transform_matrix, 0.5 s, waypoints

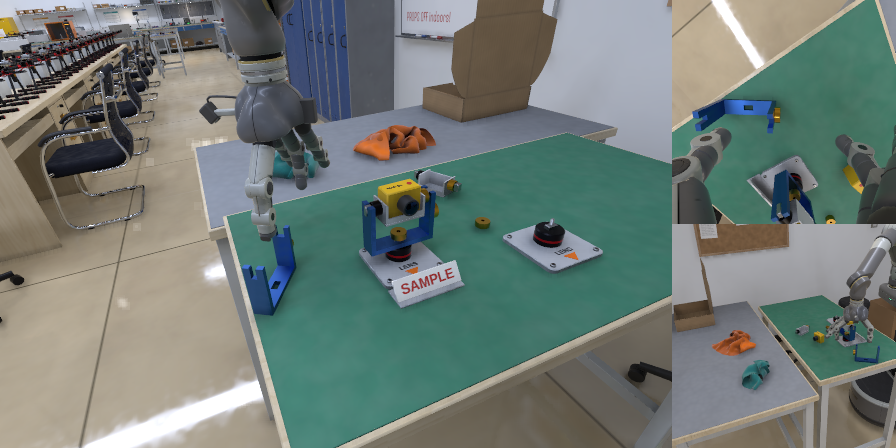R 547 447 123, 0 0 -100, 92 -39 0, 130, tips 0 -78 176, 30 125 157, 0 76 178, -30 125 157. Camera 30 431 384, 85 -10 -52, -16 -98 -8
matrix: 0.389 0.921 -0.002 0.547 0.921 -0.389 -0.003 0.447 -0.004 -0.001 -1.000 0.123; gripper: 0.130; thumb: 0.000 -0.078 0.176; index: 0.030 0.125 0.157; middle: 0.000 0.076 0.178; ring: -0.030 0.125 0.157

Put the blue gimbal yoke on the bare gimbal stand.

matrix: 0.380 0.925 -0.003 0.486 0.925 -0.380 -0.001 0.481 -0.002 -0.002 -1.000 0.124; gripper: 0.131; middle: 0.000 0.075 0.178
